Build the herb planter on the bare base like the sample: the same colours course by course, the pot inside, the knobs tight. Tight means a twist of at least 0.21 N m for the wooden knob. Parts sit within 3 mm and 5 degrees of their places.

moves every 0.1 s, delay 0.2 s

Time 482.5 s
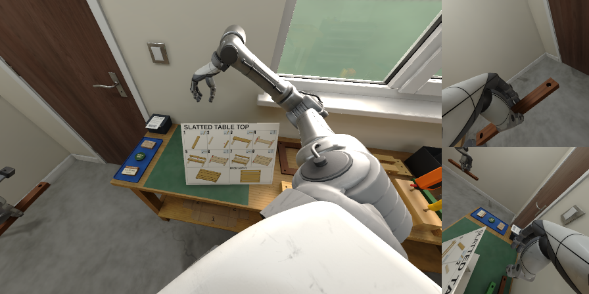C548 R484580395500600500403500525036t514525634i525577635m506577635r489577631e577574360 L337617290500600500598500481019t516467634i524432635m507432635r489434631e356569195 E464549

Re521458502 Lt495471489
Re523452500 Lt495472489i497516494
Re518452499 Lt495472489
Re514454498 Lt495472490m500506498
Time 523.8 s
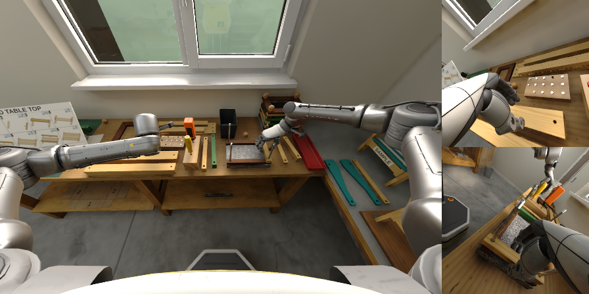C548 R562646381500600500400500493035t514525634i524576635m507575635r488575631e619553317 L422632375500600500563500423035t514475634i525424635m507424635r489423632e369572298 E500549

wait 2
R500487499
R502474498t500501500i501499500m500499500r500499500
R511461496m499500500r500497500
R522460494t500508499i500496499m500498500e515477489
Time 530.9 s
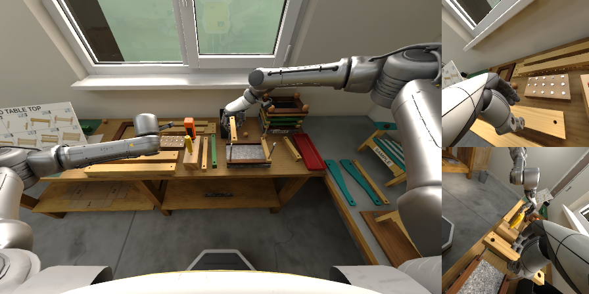C548 R512609379500600499400500493019t516533634i524567635m507567635r489566631e598529329 L422632375500600500564500423035t514475634i525424635m507424635r489423632e370572298 E500549

Rt502529489i499484495
R502499499t502529489
Rt502529489
Rt502528489
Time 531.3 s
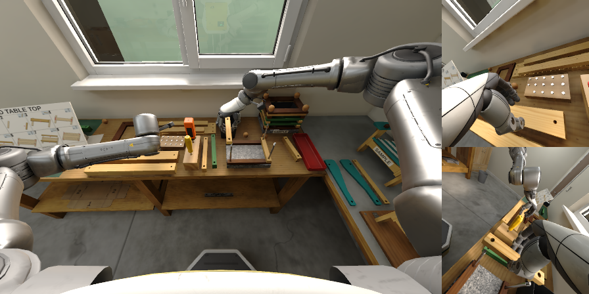C548 R510609379500600500400500493019t516533634i525567635m507567635r489566631e597529330 L422632375500600500563500423035t514475634i525424635m507424635r489423632e370572298 E500549

Rt501527490i498485495
Rt501526491i498486495m500494498
R502499499t501526491
Rt501526491
Rt501525491
Rt501525491i498487495
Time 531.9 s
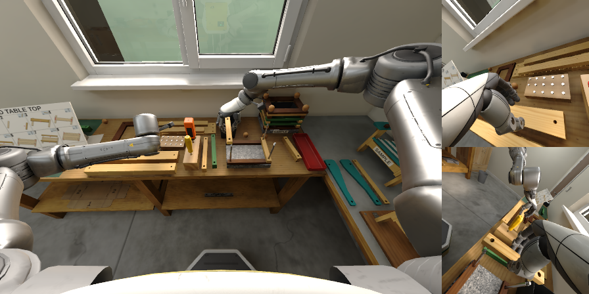C548 R510609379500600500400500493019t516532634i525567635m507567635r489566631e597529330 L422632375500600500564500423035t514475634i525424635m507424635r489423632e370572298 E500549

R501500499t501525492
R505502500500501500500t501525491
R509505500500502500500t501526490i498486495
R509507500t502527490
R505508499t502528490i498485495
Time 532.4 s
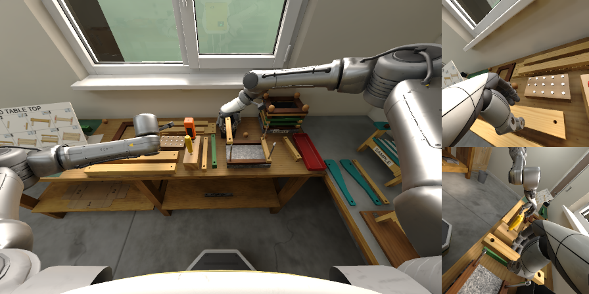C548 R510610379500600500400500493019t516532634i525567635m507567635r489566631e597530330 L422632375500600500564500423035t514475634i525424635m507424635r489423632e370572298 E500549

R502508499501500500500t502529489m499493497
R501507499t502529489
Rt502528489
Rt502528489
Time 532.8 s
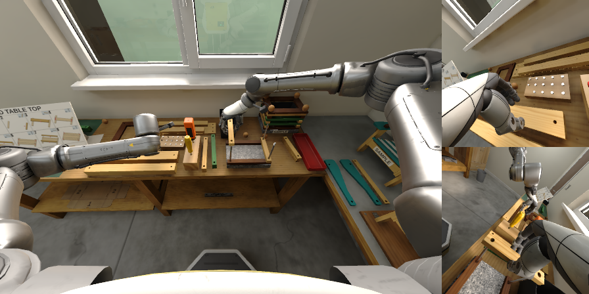C548 R513613380500600500400500494019t516533634i525567635m507567635r489566631e599532329 L422632375500600500564500423035t514475634i525424635m507424635r489423632e370572298 E500549

Rt502528490
Rt501528490
R500500499500500499500t501527490
R499502499500499496500t501527490
R497504499500498493500t501526491
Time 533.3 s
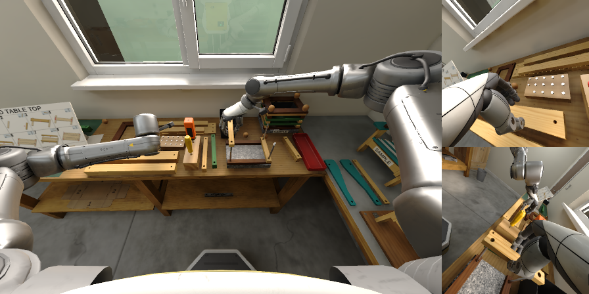C548 R513614380500600500400500494019t516533634i525567635m506567635r489566631e598532329 L422632375500600500564500423035t514475634i525424635m507424635r489423632e370572298 E500549

R498505499500498494500t501526491m500494498e484497506
R499505498t501526491i499486495
R500504496t501526490
R501506495t501526490
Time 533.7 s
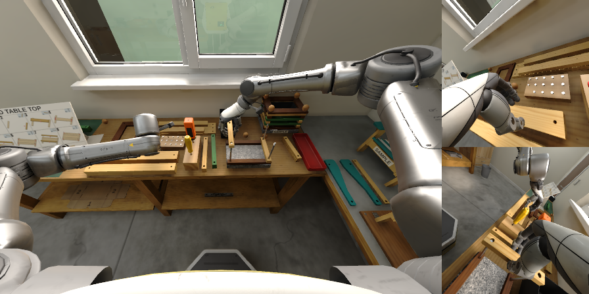C548 R512616380507600500401507492019t516532634i524567635m506567635r489566631e594531331 L422632375500600500564500423035t514475634i525424635m507424635r489423632e370572298 E500549

R502519497500500503500t501526491i498487496m500495498
R502535498500500506500t501527490
R503545499500500506500t501528490i498486495e501540503
R502546499500500504500t501527490e496538502
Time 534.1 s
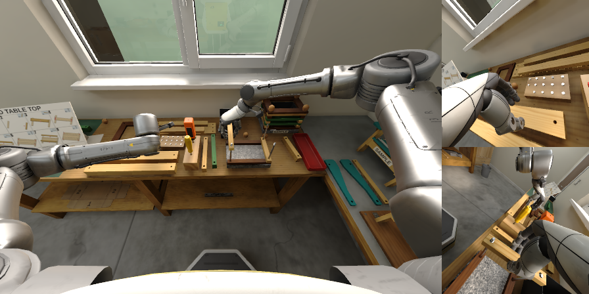C548 R513622380505600500400505492019t516532634i525567635m507567635r489565631e595533331 L422632375500600500564500423035t514475634i525424635m507424635r489423632e370571298 E500549

R501545499t501527490e491536503
R501542499t501527490e490532502
R501530499t501526490
R501513499t501520494i499490497m500496499r500496499
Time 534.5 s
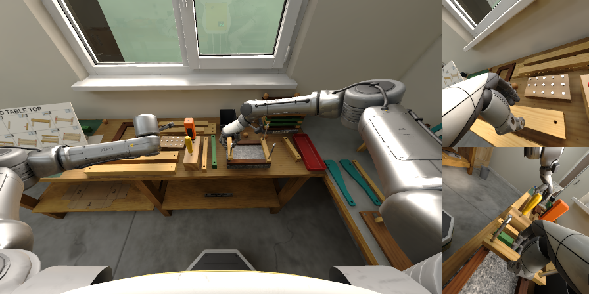C548 R513643380501600499400501492019t516532634i525567635m507567635r489566631e593550332 L422632375500600500564500423035t514475634i525424635m507424635r489423632e370572298 E500549

R501503498t500507498i500496499m500499499r500499500
Rt500499500i500501500m500500499r500500499
R501499499m500501500r500500499
Rt500499500i500501500m500501500r500501500
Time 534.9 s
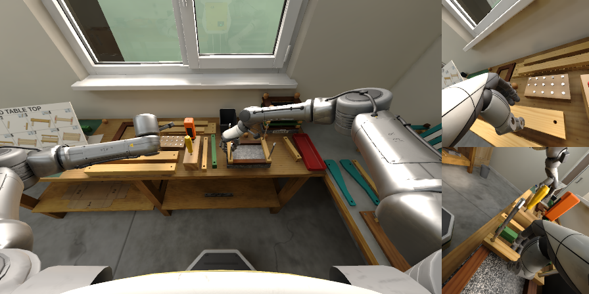C548 R513647380501600500400500492021t515531634i525568636m507568635r489566631e593553332 L422632375500600500564500423035t514475634i525424635m507424635r489423632e370572298 E500549

Ri500501500m500501500
Rt500498500i500503500m500503500r500503500
Rt500497500i500503500m500504500r500504500
Ri500503500r500504500
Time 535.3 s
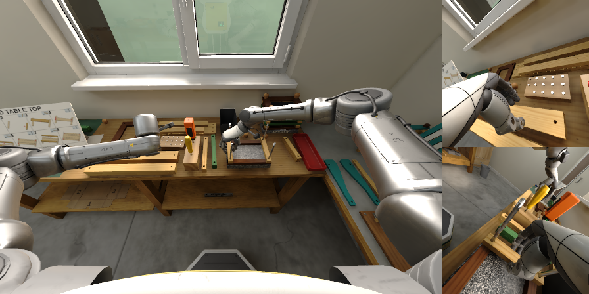C548 R513647380501600500400501492024t515529634i525570636m507569635r489567631e593553332 L422632375500600500564500423035t514475634i525424635m507424635r489423632e370572298 E500549

Rt500499500m500502500r500504500
R501499499500500501500t500501500
hold
hold
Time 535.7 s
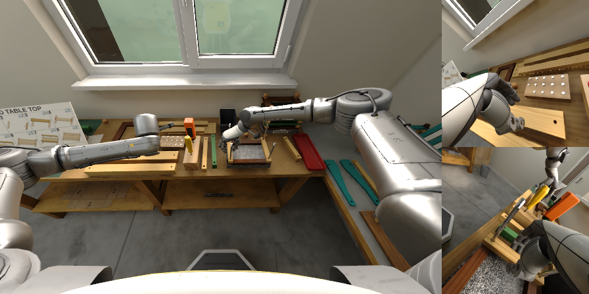C548 R513647380500600500400500492030t515527634i525573636m507573635r489573631e593553332 L422632375500600500564500423035t514475634i525424635m507424635r489423632e370572298 E500549

hold
R500488498
R497476498t500498500i500502500m500502500r500502500
R487467497500499504500t499496500i500504500m500504500r500504500
R475469494499499508500e496495502
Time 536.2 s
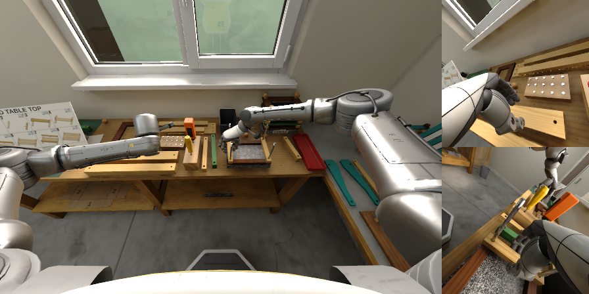C548 R513646379500600500400500492029t515528634i525573636m507573635r489573631e593553332 L422632375500600500564500423035t514475634i525424635m507424635r489423632e370572298 E500549

R465482492499498511500e490508503
R461498492499498512500r500501500
R468508493499498510500
R479509495499499507500
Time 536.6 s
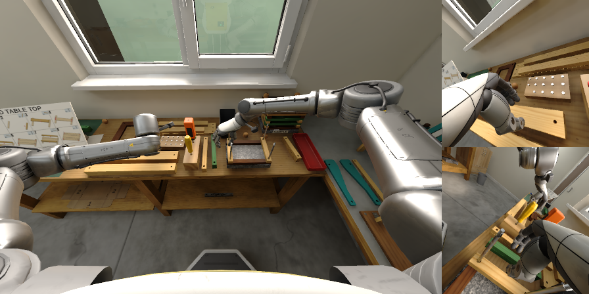C548 R501635378489599499401489490037t514524634i525577636m507577635r489577631e591552333 L422632375500600500564500423035t514475634i525424635m507424635r489423632e370572298 E500549

R490505496
R497501497
hold
hold
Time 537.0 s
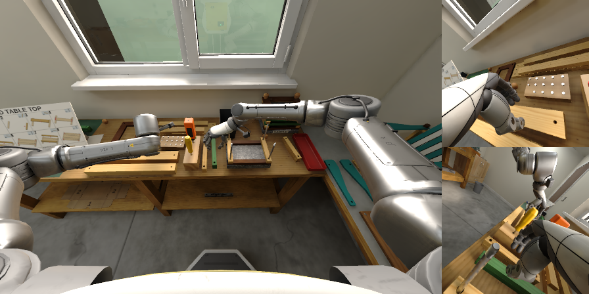C548 R493638376481598498403481489037t514524634i525577636m507577635r489578631e589558332 L422633375500600500564500423035t514475634i525424635m507424635r489423632e370572298 E500549

R501509499
R502520499
R502531498e490524499
R502534499t500502500i500497500m500498500r500499500e490526497
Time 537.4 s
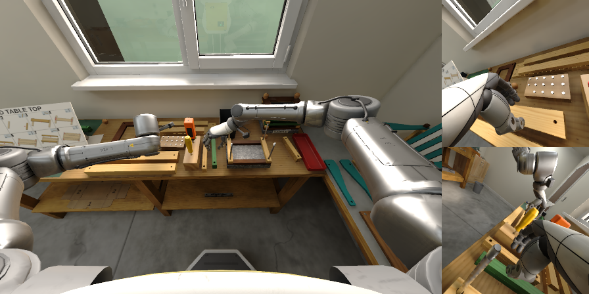C548 R493640376481598497403480489037t514524634i525577636m507577635r489578631e588561332 L422633375500600500564500423035t514475634i525424635m507424635r489423632e370572298 E500549

R501530498t501505500i500494500m500495500r500495500e490524497
R501520498t501508500i500491500m500492500r500492500e493518497
R501509498t502510500i500494500m500495500r500490500e495510499
R501503499t501503500i500494500m500495500r500495500e496505500
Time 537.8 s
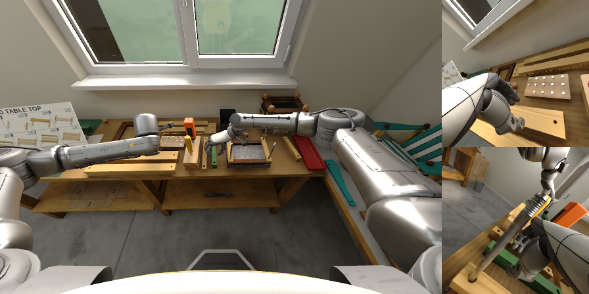C548 R493653376481598497403480489030t515527634i525573636m507573635r489575631e585569331 L422632375500600500564500423035t514475634i525424635m507424635r489423632e370572298 E500549

Rt500503499i499495499m500499500r500495500
Rt501515495i498489496m499495498r500497499
Rt503528490i498484494m499493497r500496499
Rt503531488i498483494m500492497r500495498
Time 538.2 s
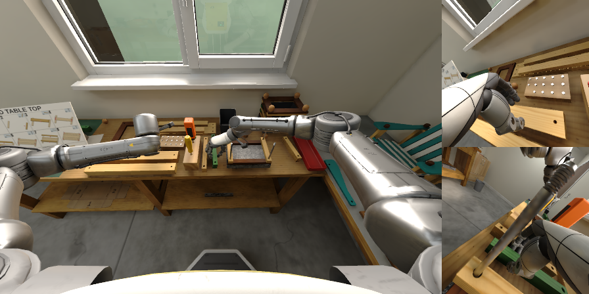C548 R493654376481598498403480489022t515531634i525568636m507569635r489568632e585569331 L422632375500600500564500423035t514475634i525424635m507424635r489423632e370572298 E500549

R501499498t503531488i498482493m500492497r500496499e501513496
Rt503531488e505526490
Rt503530488i498481493e504535487
Rt503531488e502539484
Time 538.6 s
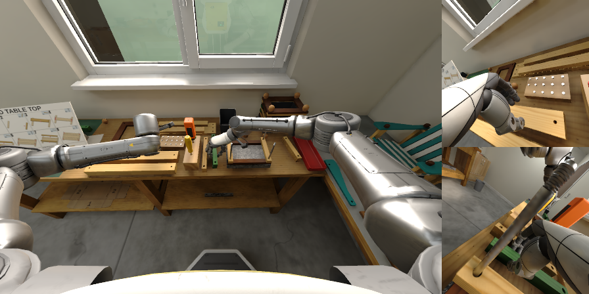C548 R493654376481598498403481489019t516533634i525567635m507567635r489567631e586571331 L422632375500600500564500423035t514475634i525424635m507424635r489423632e370572298 E500549

R500499499t503530488i498482493r500495498e497541483
Rt503530488e493541481
Rt503530488r500496499e489540481
Rt502529489i497483494e485539481
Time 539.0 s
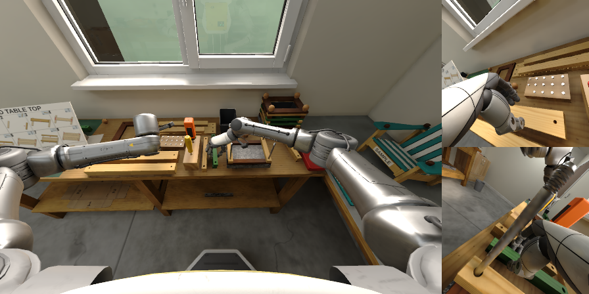C548 R493654376481598497403481489019t516532634i525567635m507567635r489567631e587589322 L422632375500600500563500423035t514475634i525424635m507424635r489423632e370571298 E500549

Rt502529489e485530485
R501499499t502529489
Rt502529489m500493498
Rt502528489
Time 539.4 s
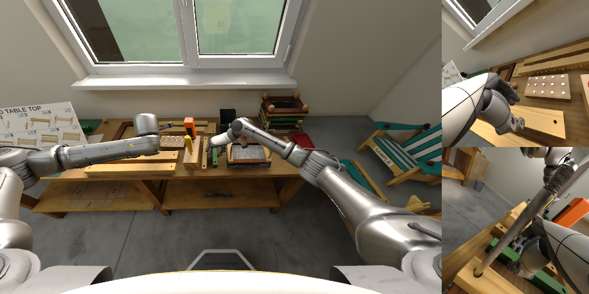C548 R493654376480598497403480489019t516532634i524567635m506567635r489567631e583601316 L422632375500600500564500423035t514475634i525424635m507424635r489423632e370572298 E500549

Rt502528489
Rt502527490i499484494
R501489499t502527490
R501477499t501527490m499494497
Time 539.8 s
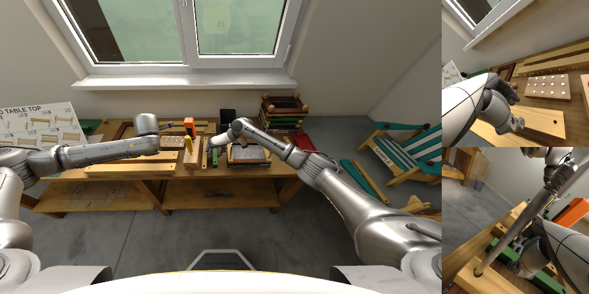C548 R493654376481598498403481489019t516532634i524567635m507567635r489567631e583601316 L422632375500600500564500423035t514475634i525424635m507424635r489423632e370572298 E500549

R501461499t501526491i498485495
R501449499t501526491r500495498
R501442499t501527490
R501442499t501527490m500494498
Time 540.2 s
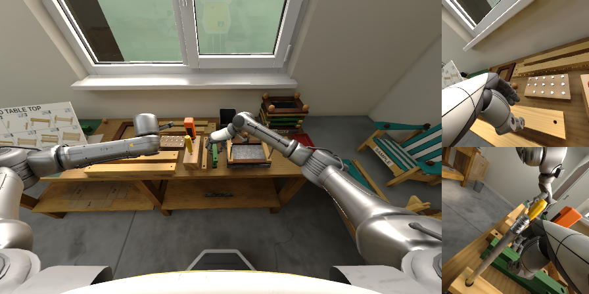C548 R493643376481598498403481489019t516532634i525567635m506567635r489567632e585598317 L422632375500600500563500423035t514475634i525424635m507424635r489423632e370572298 E500549

R501442499t501527490r500496499
R502443500500501500500t501528490
R508450504499509500500t501527490
R515461509499520498500t501527490
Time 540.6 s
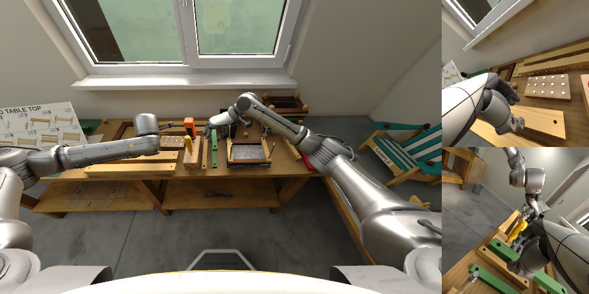C548 R493617376481598498402481490019t516532634i525567635m506567635r489567631e590586323 L422632375500600500564500423035t514475634i525424635m507424635r489423632e370572298 E500549

R520475513499528497500t501527490
R522487514499531497500t501527490
R522496515499532498500t501526491
R521499515500532499500t501526491
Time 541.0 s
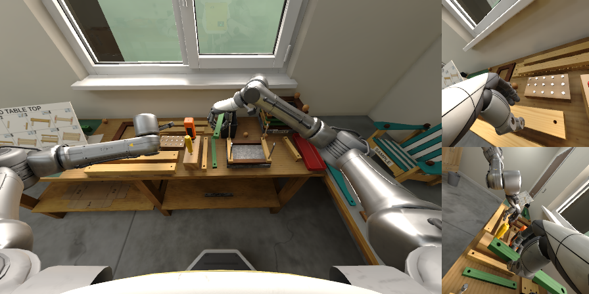C548 R499606380484599502403484518019t516532634i525567635m506567635r489567631e596582323 L422632375500600500563500423035t514475634i525424635m507424635r489423632e370572298 E500549

R521501515501532499500t501526491
R521501515501532499500t501526491
R522502515501532499500t501526490
R522503515502531499500t501526490
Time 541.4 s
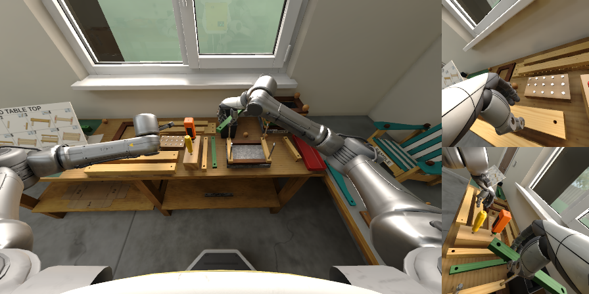C548 R509606388488599508424486563019t516532634i525567635m506567635r489567631e601586318 L422632375500600500564500423035t514475634i525424635m507424635r489423632e370572298 E500549

R521504514502531500500t500526490
R521505514502532500500t501527490r500495498
R521506514503531500500t501528490i498484495
R519507514503529501500t501528490
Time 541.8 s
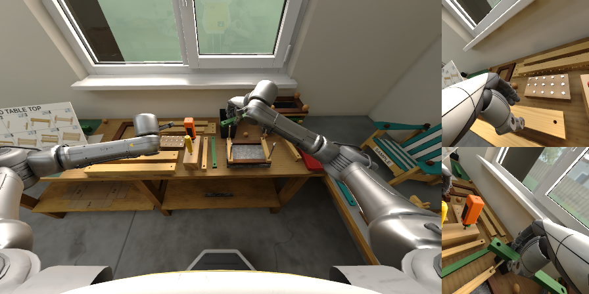C548 R518607395493599514458484590019t516532634i525567635m506567635r489567631e599593316 L422632375500600500564500423035t514475634i525424635m507424635r489423632e370572298 E500549

R516506511503524501500t500528490i498484494
R511505507502517500500t500526490
R507503503501509499500t500525491i498485495m500495498r500496498
R503501501500504499500t500525491i498486495
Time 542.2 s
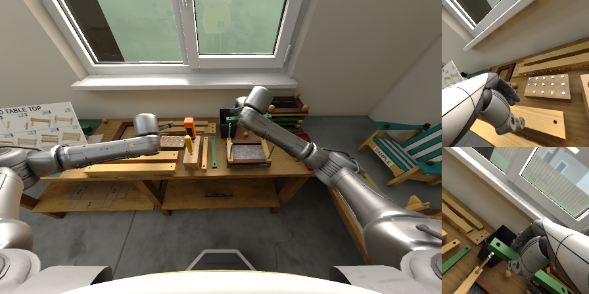C548 R524609400497598519491480598019t516532634i525566635m506567635r489567631e594598315 L422632375500600500564500423035t514475634i525424635m507424635r489423632e370572298 E500549

Rt500526491
Rt500526491r500497499
R501500498t500525491
R499504495499501500500t500525491
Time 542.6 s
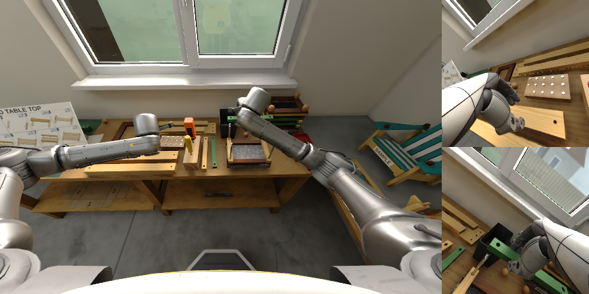C548 R525609401498598520494480598019t516532634i526566636m507567635r488567631e593598315 L422632375500600500563500423035t514475634i525424635m507424635r489423632e370572298 E500549

R498509492498502500500t500525491
R498511493498502500500t500525491
R499511496t500526491
R500507498t500526491i497486495
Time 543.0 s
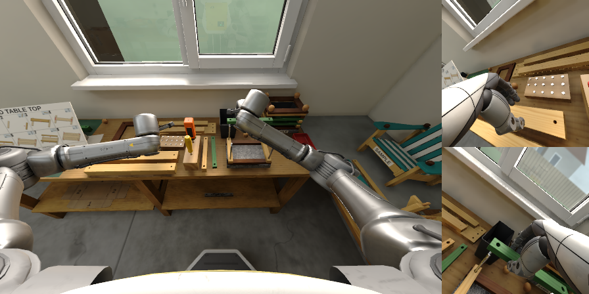C548 R524612399498598518496482598019t516532634i526566636m507567635r488567631e592600314 L422632375500600500564500423035t514475634i525424635m507424635r489423632e370572298 E500549

R501503499t500526491
Rt500525491
Rt500526491
Rt500526490
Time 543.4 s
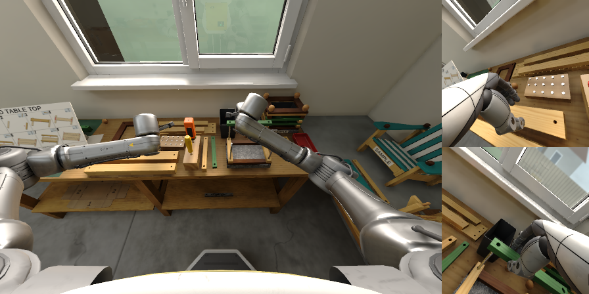C548 R524615399499598517496483598019t516532634i524567636m507567635r488567631e592601313 L422632375500600500564500423035t514475634i525424635m507424635r489423632e370572298 E500549

R500500500496499500500t500527490i499485494
R500502502491499500500t500527490
R500505502492499500500t500527490i498484494
R501506501t500528489m500494498r500496499
R503505500t500529489i498483494
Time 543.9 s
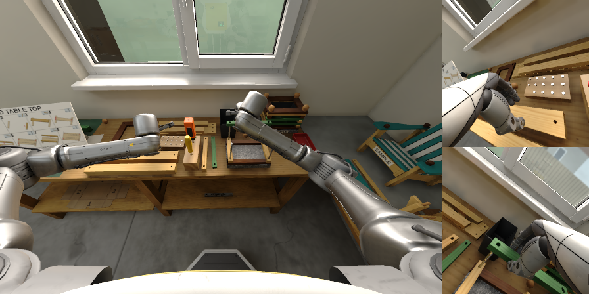C548 R524616399498600510495490599019t516532634i525567635m507567635r488567631e590599315 L422632375500600500564500423035t514475634i525424635m507424635r489423632e370572298 E500549

R505505500t500530488
R504521499503500500500t500530489i498483494
R501540497506500500500t500529489e503521482
R500556496507500500500t500528489i497485494m500495498e501527477
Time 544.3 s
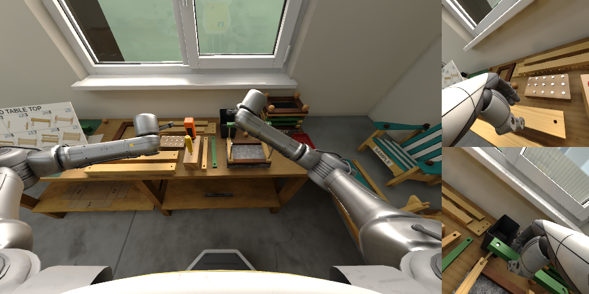C548 R524618399498600509495491599019t516532634i526566635m507567635r488567631e591601314 L422632375500600500564500423035t514475634i525424635m507424635r489423632e370572298 E500549

R500556497506500500500t499527490e498526478
R499540497t499527491i498485495m500496499e497518485
R500521498t499523492i499487496
R500505499t499510497i499495498m500498499r500499499
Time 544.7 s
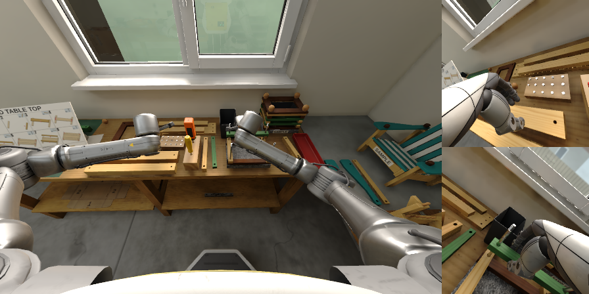C548 R524639399499599516495484599019t516532634i524567635m507567635r488567631e590610305 L422632375500600500563500423035t514475634i525424635m507424635r489423632e370572298 E500549

Rt500499500i499500500m500500499r500500499
Rr500501500
R501500499i500501500m500501500
Rt500500499m500501500r500501500
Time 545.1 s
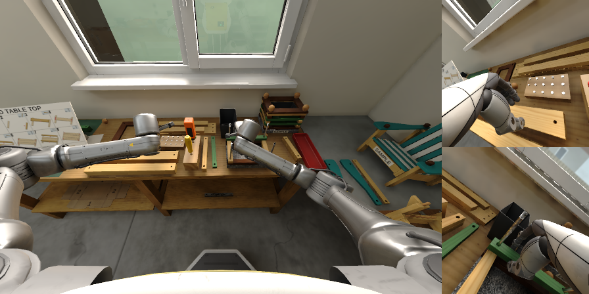C548 R524642399499599517495483598021t515531634i524568635m507568635r488568631e591611305 L422632375500600500563500423035t514475634i525424635m507424635r489423632e370572298 E500549

Rt500498499i500502499m500502500r500502500
Rt499494500i500506500m500506500r500507500
Rt499493500i500508500m500508500r500508500
Rt499496500
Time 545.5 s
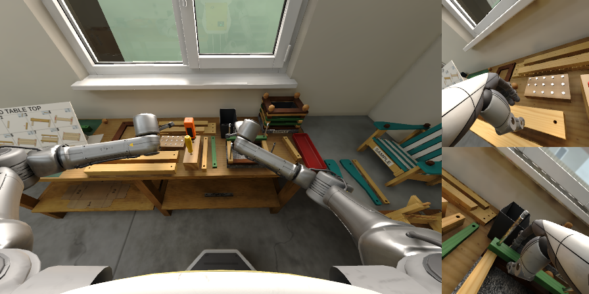C548 R524642399499599517495483598025t515529633i524570635m507570635r488570631e590611305 L422632375500600500564500423035t514475634i525424635m507424635r489423632e370572298 E500549

Rt500499500m499503500
hold
Rt500501501
hold
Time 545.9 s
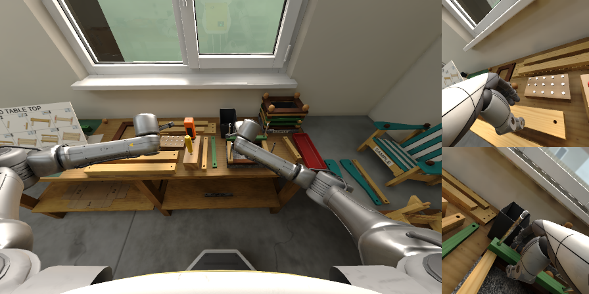C548 R524642399499599517495483598037t514524634i524577635m506577635r488577631e590611305 L422632375500600500564500423035t514475634i525424635m507424635r489423632e370572298 E500549

hold
R501487499t500501500
R501473499t501503500i500496500m500497500r500497500
R501457499t501509499m500498500
R500447498t500501500i501500500m500500501r501500500
R499442498500499500500t500501500i501500500m500501500r500499500e503475519
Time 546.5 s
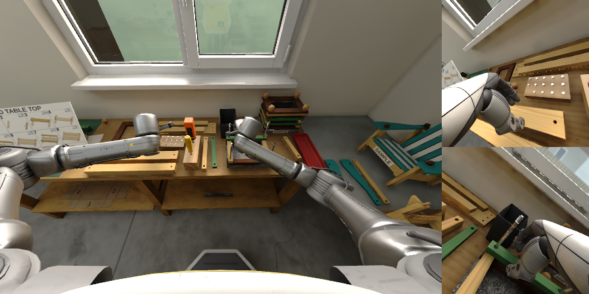C548 R524637399499599517495483598035t514525634i524576635m506577635r488576631e591610306 L422632375500600500564500423035t514475634i525424635m507424635r489423632e370572298 E500549

R497444496500496500500t500498500m500498500
R488455489499487499500
R477467481498477499500
R471482477497471499500
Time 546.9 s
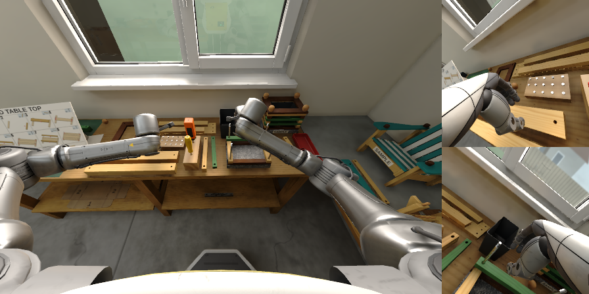C548 R523616398498598518493482598031t515528634i525575635m506576635r488574631e593601313 L422632375500600500564500423035t514475634i525424635m507424635r489423632e370572298 E500549

R469493476497469500500
R470504477498468500500
R473510478498468501500
R478519482499468501500
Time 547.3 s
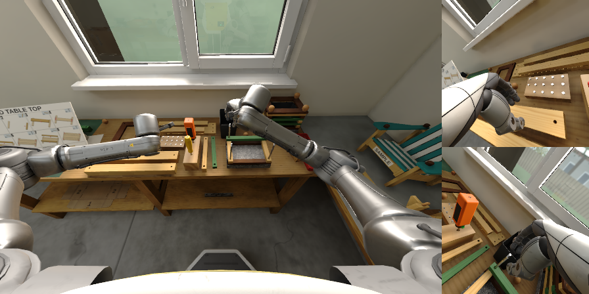C548 R511607389494599512453486587030t515528634i525574635m506574635r488574631e595595316 L422632375500600500564500423035t514475634i525424635m507424635r489423632e370572298 E500549

R481526485499468502500
R485533488499468502500
R488537490500468503500
R490539491500468504500
